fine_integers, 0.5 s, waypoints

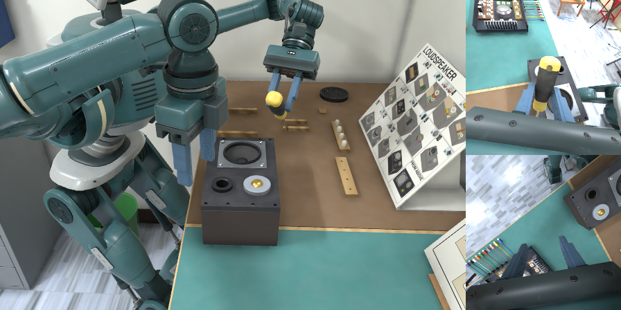R 381 -311 309, 0 1 -100, 5 100 1, 56. L 412 17 257, -3 -71 -71, -100 5 -1, 31. Base. Camera 610 -732 656, -31 76 -57, 93 38 0
38149,-31132,30925,-785,-31357,-154,5642,41212,1667,25675,17078,-17998,7148,3140,0,0,0

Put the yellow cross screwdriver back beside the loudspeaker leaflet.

38158,-31128,30912,-789,-31356,-136,5642,55218,5579,12355,22856,-19047,4158,20,5,-10,-2
